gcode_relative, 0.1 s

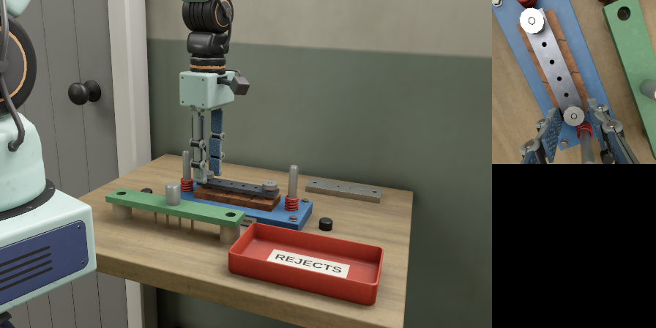R 443 58 80, 0 0 -100, -98 -19 0, 39. Base. Camera -134 -499 355, 74 59 -31, 63 -77 3

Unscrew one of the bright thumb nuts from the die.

G91 G1 X0.0 Y0.0 Z0.0 A0.0 B0.0 C-12.0 S39.0
